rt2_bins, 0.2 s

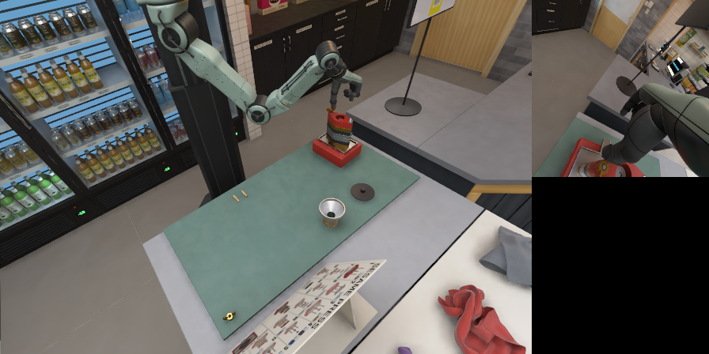R 270 579 1074, 0 -1 -100, -27 96 -1, 49, tips 24 10 149, 20 103 150, 8 52 89, -13 48 79. Base. Camera 1157 55 1685, -68 12 -72, 27 96 -10

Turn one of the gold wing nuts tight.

0 139 125 128 128 128 131 154 128 129 128 128 128 128 128 128 128 128 128 128 128 128 128
